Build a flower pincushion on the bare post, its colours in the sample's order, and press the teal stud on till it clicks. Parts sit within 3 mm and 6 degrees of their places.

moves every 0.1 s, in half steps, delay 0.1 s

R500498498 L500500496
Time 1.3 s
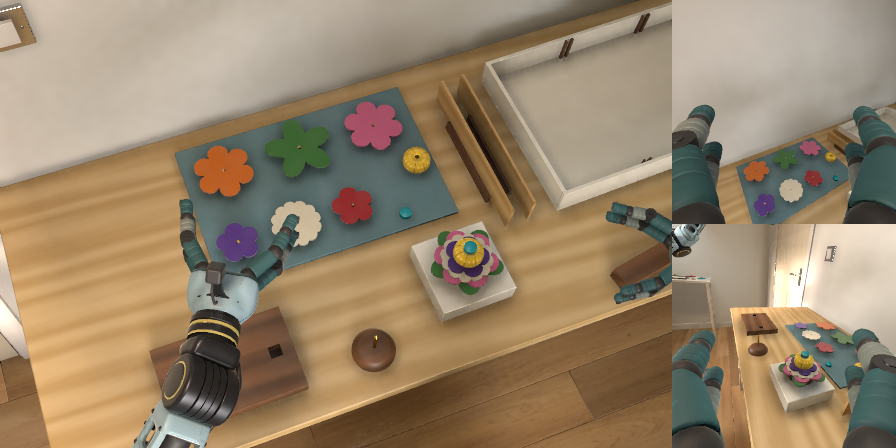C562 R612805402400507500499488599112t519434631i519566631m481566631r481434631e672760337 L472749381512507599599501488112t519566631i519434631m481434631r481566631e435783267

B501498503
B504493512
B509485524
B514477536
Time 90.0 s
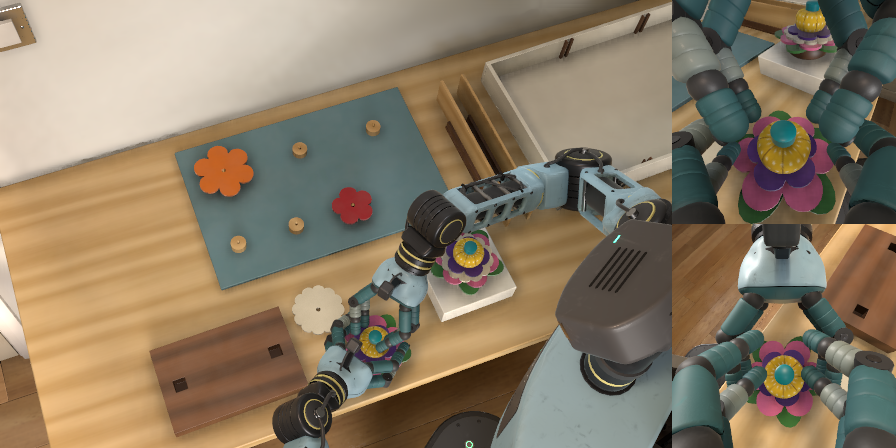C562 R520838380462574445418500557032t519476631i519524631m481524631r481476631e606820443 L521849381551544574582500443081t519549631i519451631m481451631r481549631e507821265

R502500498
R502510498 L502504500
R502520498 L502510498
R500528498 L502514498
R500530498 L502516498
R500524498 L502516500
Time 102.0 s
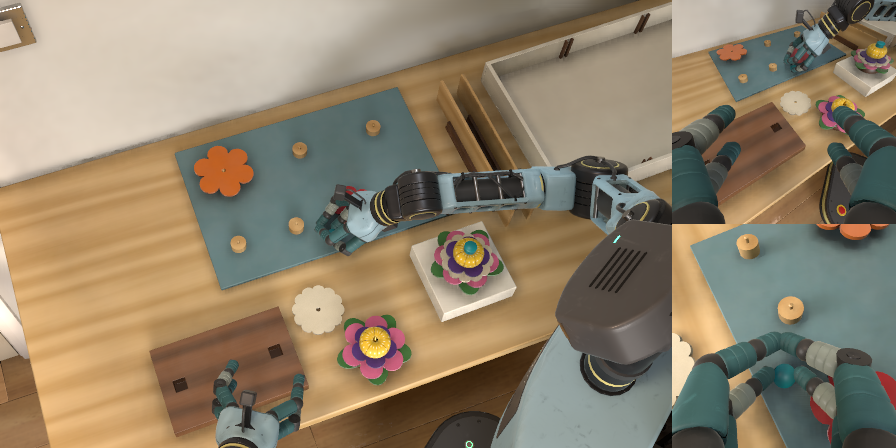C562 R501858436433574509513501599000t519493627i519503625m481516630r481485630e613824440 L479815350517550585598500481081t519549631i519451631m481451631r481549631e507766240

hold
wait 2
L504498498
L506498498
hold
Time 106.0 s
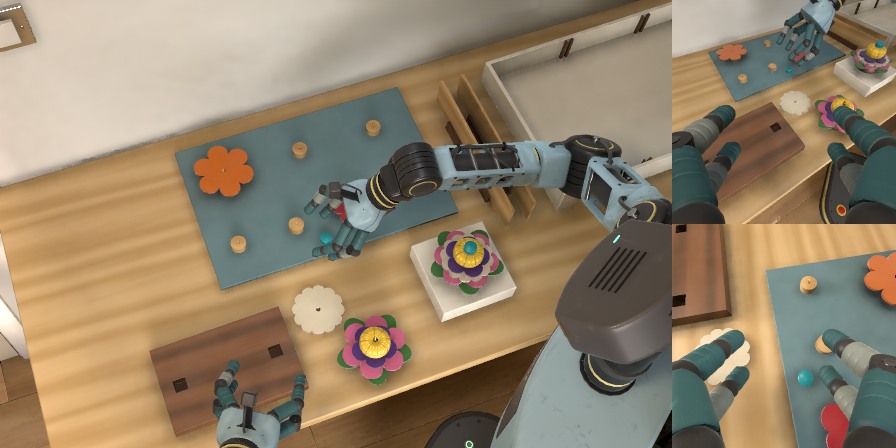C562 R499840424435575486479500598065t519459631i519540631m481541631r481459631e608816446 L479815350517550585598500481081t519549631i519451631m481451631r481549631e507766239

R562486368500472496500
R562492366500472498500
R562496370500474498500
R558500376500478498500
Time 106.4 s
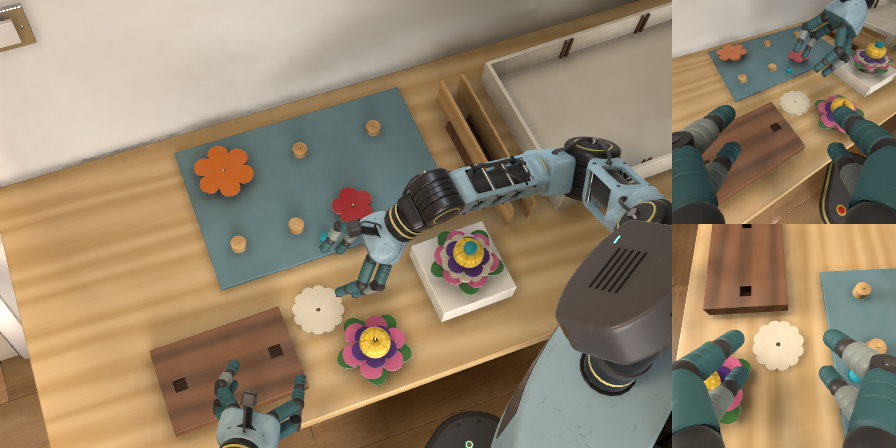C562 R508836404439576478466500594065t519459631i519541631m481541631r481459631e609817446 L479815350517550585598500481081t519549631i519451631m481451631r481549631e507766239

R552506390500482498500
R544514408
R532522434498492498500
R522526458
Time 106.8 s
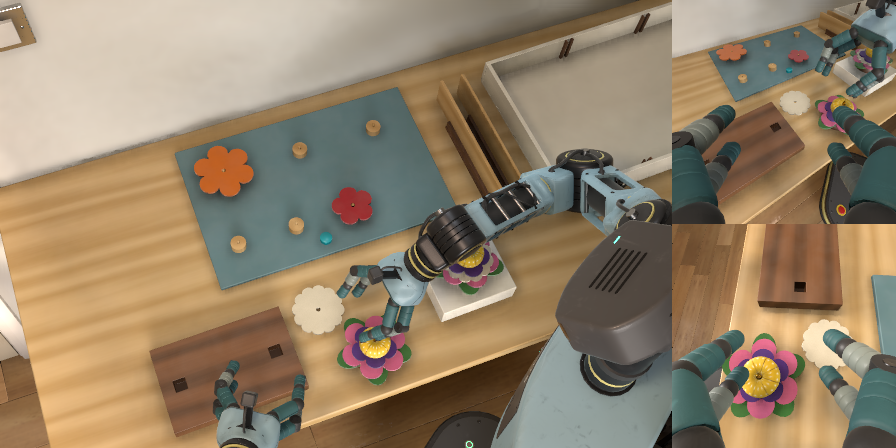C562 R516836386442576472457499590065t519459631i519541631m481541631r481459631e607821442 L479815350517550585598500481081t519549631i519451631m481451631r481549631e507766239

R514520478
hold
hold
hold
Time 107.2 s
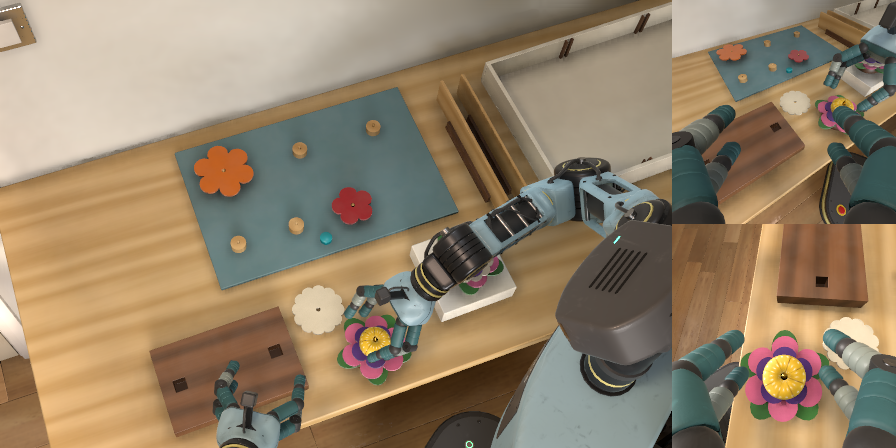C562 R519840380443577471455500589065t519459631i519541631m481541631r481459631e608823440 L479815350517550585598500481081t519549631i519451631m481451631r481549631e507766239

hold
R504516502
R504534502
R506546502e520502500
R506548502
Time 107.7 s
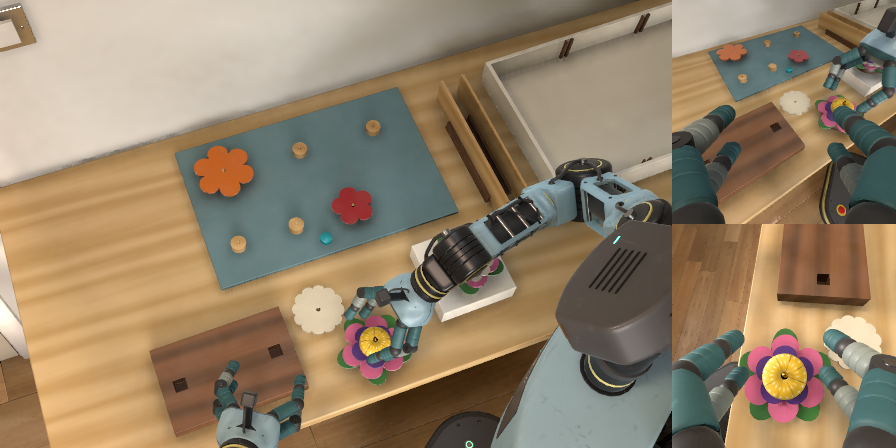C562 R519842380443577471455500589065t519459631i519541631m481541631r481459631e609824440 L479815350517550585598500481081t519549631i519451631m481451631r481549631e507766239

R504540500
R504530500
R502518500
hold
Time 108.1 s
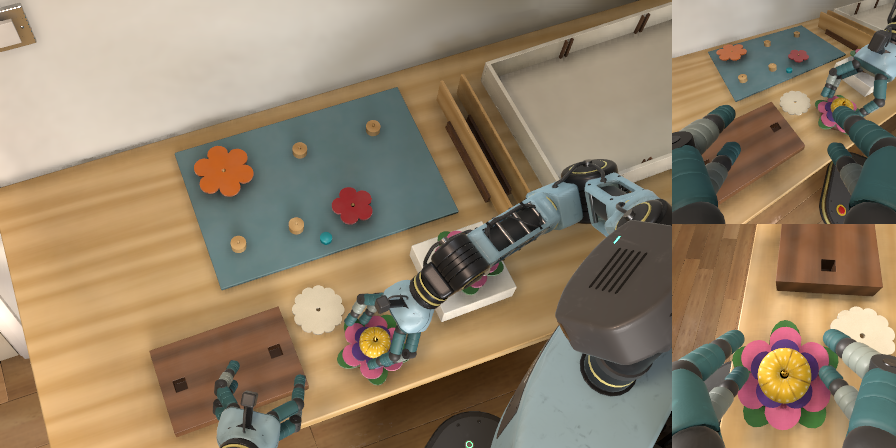C562 R519849380443577471455501589065t519459631i519541631m481541631r481459631e611824439 L479815350517550585598500481081t519549631i519451631m481451631r481549631e507766239

hold
hold
hold
R504500500t500512500i500488500m500488500r500512500
hold
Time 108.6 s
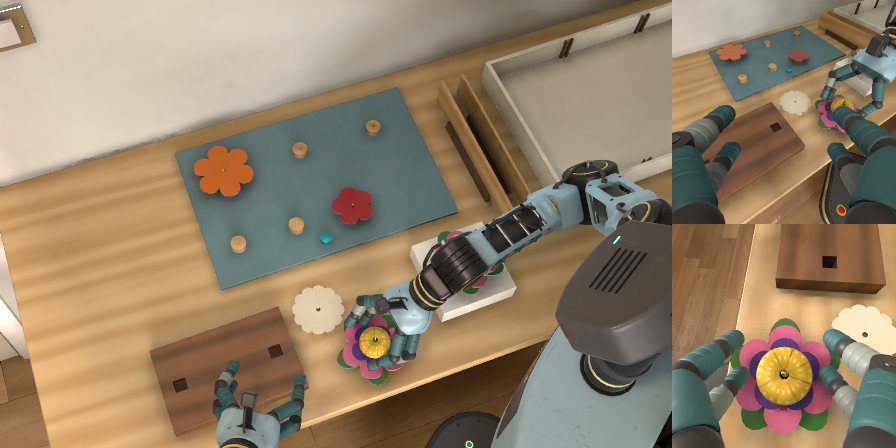C562 R519850380443577471455500589065t519459631i519541631m481541631r481459631e612825439 L479815350517550585598500481081t519549631i519451631m481451631r481549631e507766239

Rt500510500i500489500m500489500r500511500
Rt500507499i500489498m500489498r500512498
Rt500513496i500478493m500477493r500523493
Rt500517494i500473490m500470489r500530490
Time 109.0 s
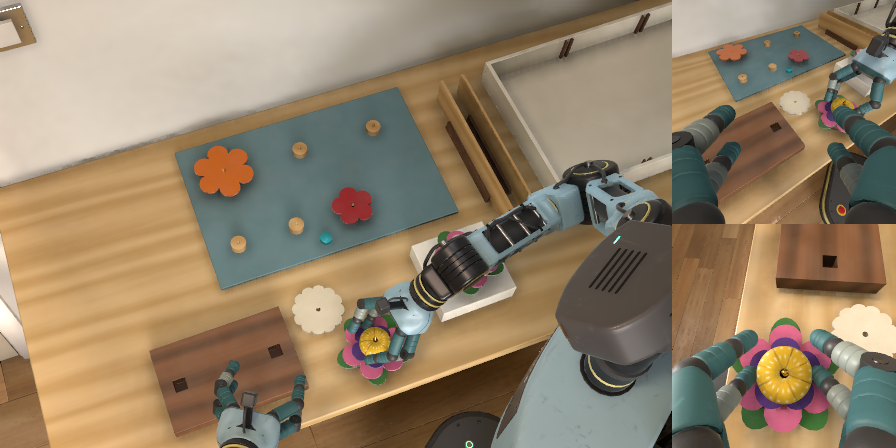C562 R519850380443577471455500589040t519472631i519528631m481532632r481469631e612825439 L479815350517550585598500481081t519549631i519451631m481451631r481549631e507766239

Rt500496501i500506501m500497500r500503500
Rt500490503m500497500
Rm500496500
Rm500494500r500505500
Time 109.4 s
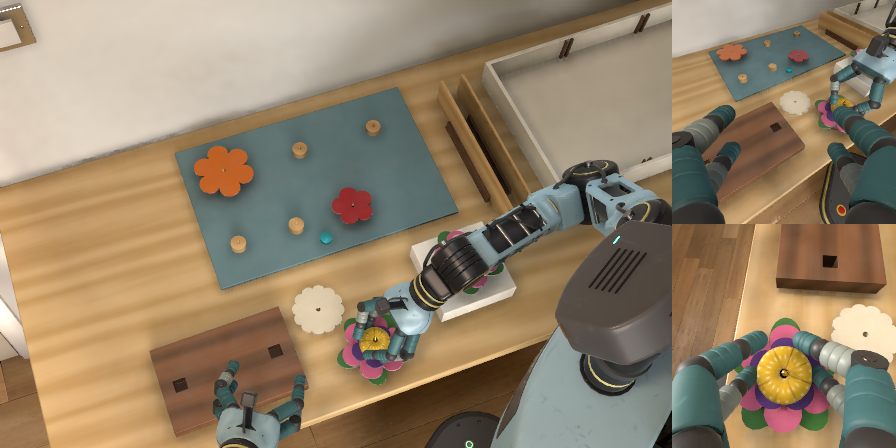C562 R519850380443577471455500589028t519476630i519520629m481532631r481469631e612825439 L479815350517550585598500481081t519549631i519451631m481451631r481549631e507766239

Ri500503501r500506500
Rm500493499
Rm500492499r500507500
R502492500r500508499
R502480500m500491498
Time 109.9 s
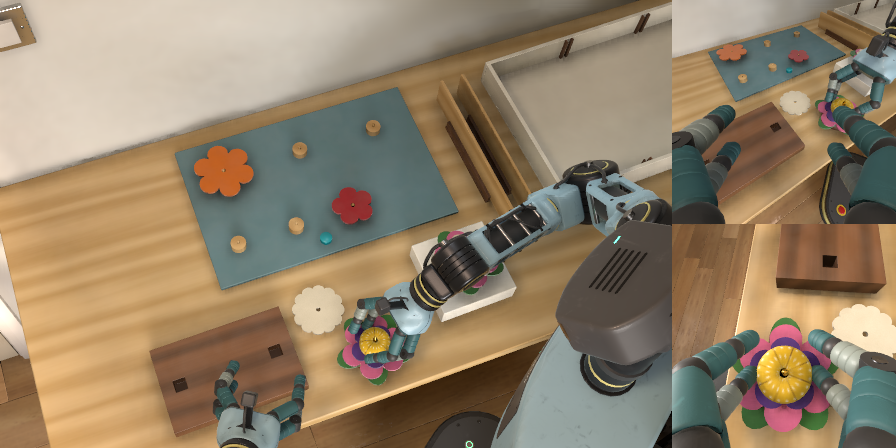C562 R519850380443577471455500589040t519472631i519528631m481532632r481469632e612825439 L479815350517550585598500481081t519549631i519451631m481451631r481549631e507766239

R502466500m500490498r500509498
R502454500
R502446502m500489498r500510498
R502438506
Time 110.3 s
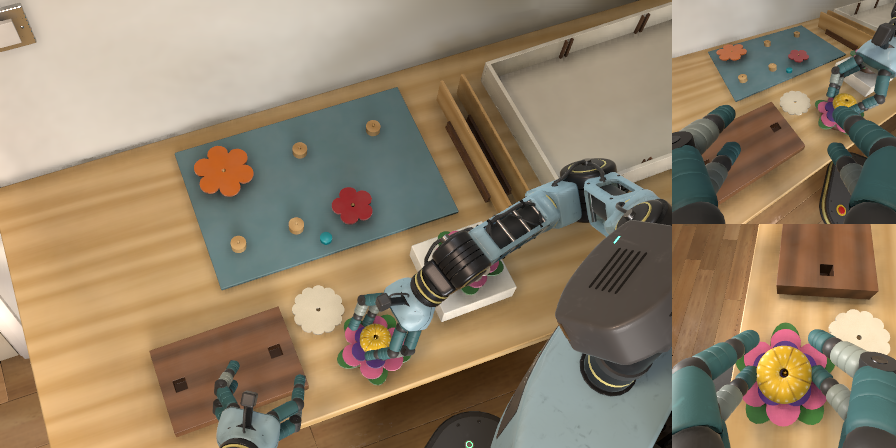C562 R519845380443577471455500589040t519472631i519528631m481531632r481469632e611824440 L479815350517550585598500481081t519549631i519451631m481451631r481549631e507766239

R504438528500508500500m500488498r500511498
R504446564500516500500
R506462602500528500500m500487497r500512497
R510482628500538500500e566456538
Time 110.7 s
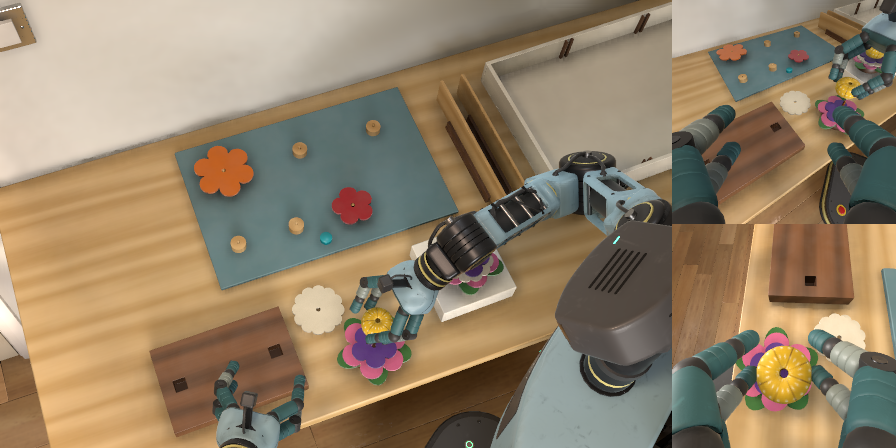C562 R519836386442577473459501591040t519472631i519528631m481531632r481469632e609822442 L479815350517550585598500481081t519549631i519451631m481451631r481549631e507766239

R514496640500544500500m500486497r500513497
R520504642502548502500r500514497
R524506638502552500500m500486497
R530508632502552500500r500515496
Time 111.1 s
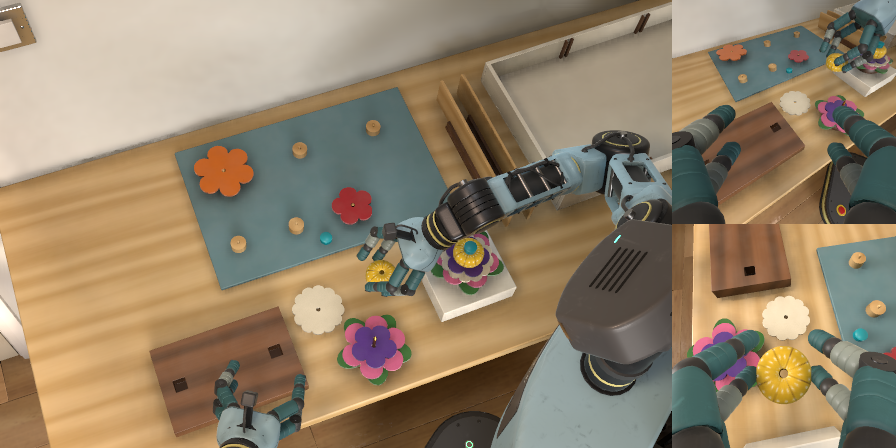C562 R521835408437577487481501598040t519472631i519528631m481530631r481469631e620815448 L479815350517550585598500481081t519549631i519451631m481451631r481549631e507766239

R536508626502554500500m500485496
R544510622502554500500r500516496
R546518622502552500500m500484496
R544530626502552500500r500517496e556444508
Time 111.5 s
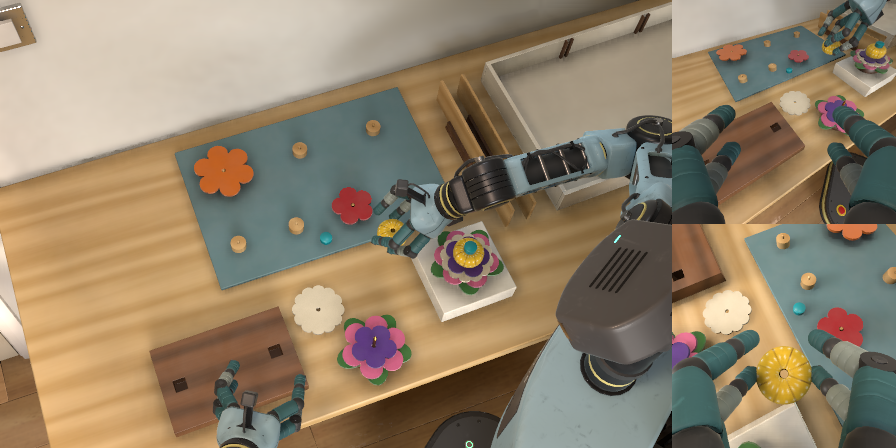C562 R527836428436577506510501599040t519472631i519528631m481531631r481469631e632807450 L479815350517550585598500481081t519549631i519451631m481451631r481549631e507766239

R536546618502548500500m500483496
R528566604502542500500r500518496
R520580576502532500500m500482496
R514584546r500519496
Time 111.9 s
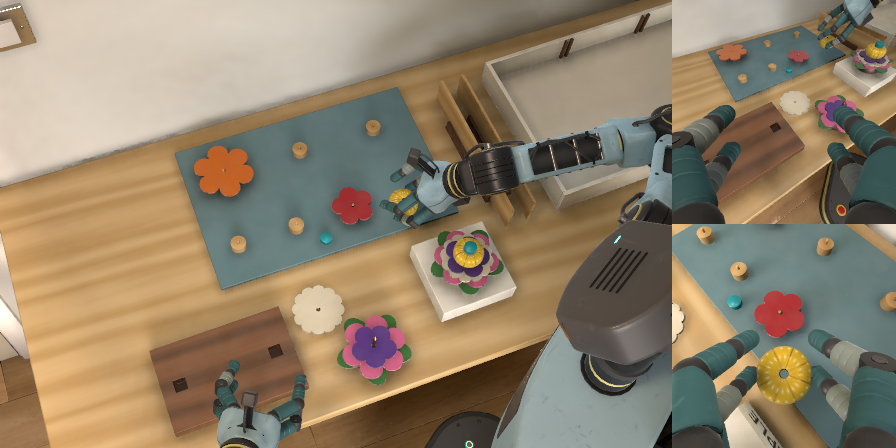C562 R532844447439577522534501594040t519472631i519528631m481530631r481469631e640800450 L479815350517550585598500481081t519549631i519451631m481451631r481549631e507766239

R508574520m500481496
R504558506500504500500r500520496
R504538500
R502522498m500480495r500521495
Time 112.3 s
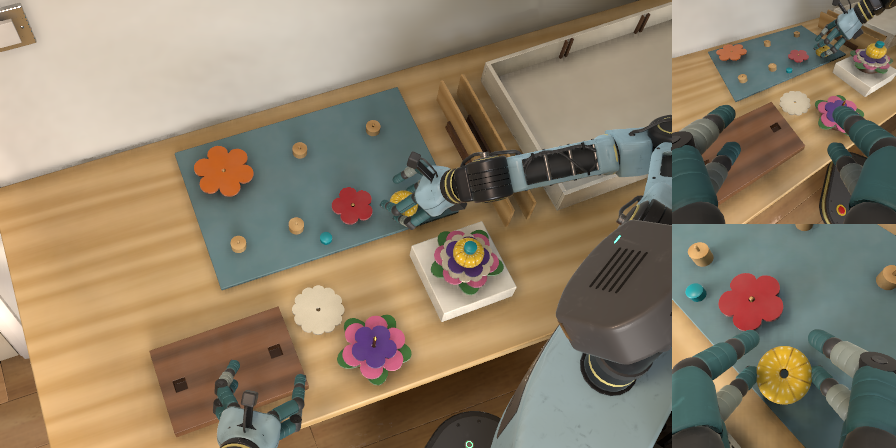C562 R533855451441577526540500592040t519472631i519528631m481531631r481470631e641804448 L479815350516550585598500481081t519549631i519451631m481451631r481549631e507766239

Rm500479495r500521495
hold
Rm500478495r500522495
hold
Rm500477494
Rt500487500i500513500m500490497r500509498
Rt500486500i500514500m500493498r500506498
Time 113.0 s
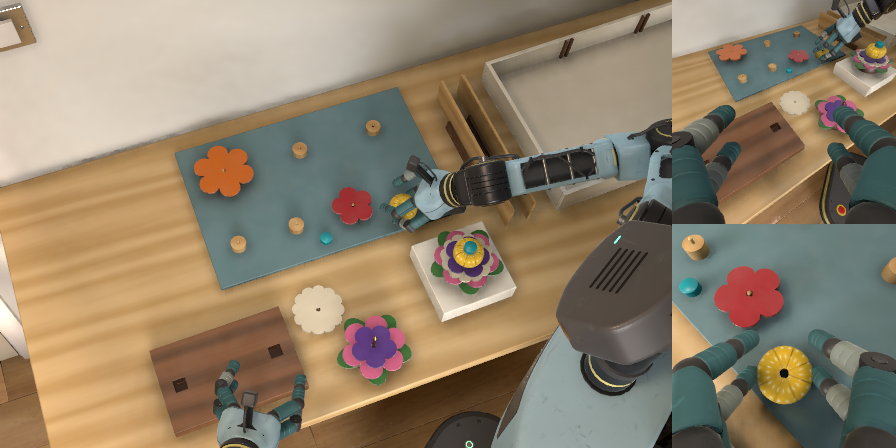C562 R533857451441577526540500592040t519472631i519528631m481531631r481470632e641805448 L479815350516550585598500481081t519549631i519451631m481451631r481549631e507766239

Rm500495498r500504498
Rm500497499r500502499
Rm500499499r500500499
R502498500m500501500r500498500
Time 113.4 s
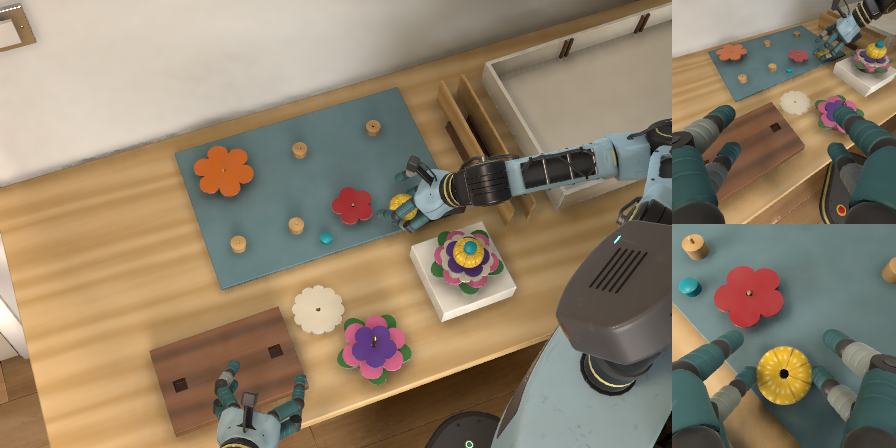C562 R533857451441577526540500592067t519458631i519541631m481532630r481468631e641805448 L479815350517550585598500481081t519549631i519451631m481451631r481549631e507766239

Rm500503500r500497500
Rm500504500r500496500
Rm500507500r500494500
Rm500507500r500493500
Rm500506500
Rr500496500
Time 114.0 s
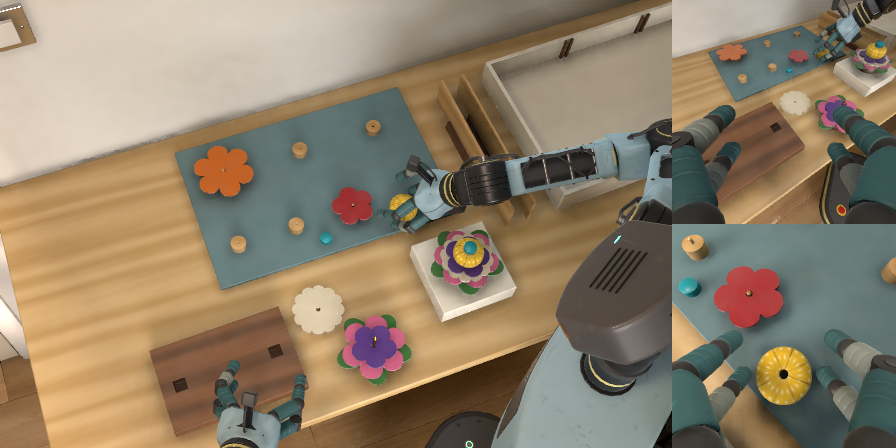C562 R533857451441577526540500592067t519458631i519542631m481539631r481461631e641805448 L479815350516550585598500481081t519549631i519451631m481451631r481549631e507766239

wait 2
R502476498
R502448496
R498418486500494496500
R494400470500486494500
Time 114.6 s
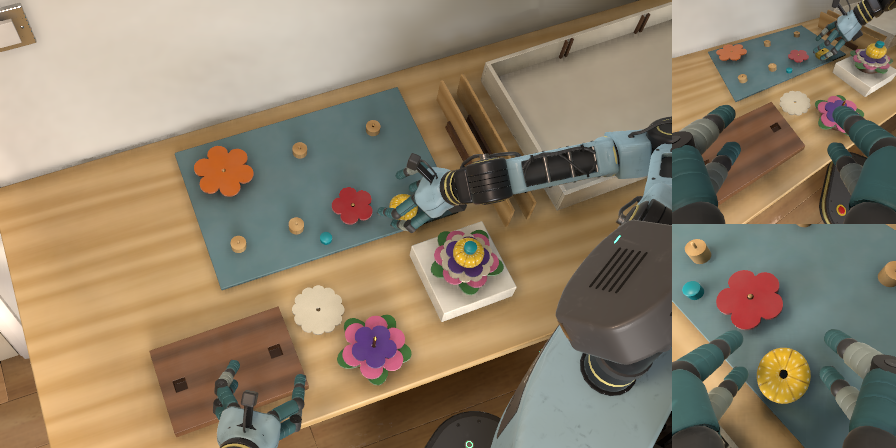C562 R533854451441577526540500591067t519458631i519542631m481541630r481458631e641804448 L479815350517550585598500481081t519549631i519451631m481451631r481549631e507766239

R488402438500476488500
R482420408500466484500e446518512
R478446386500460480500
R476468376500456478500
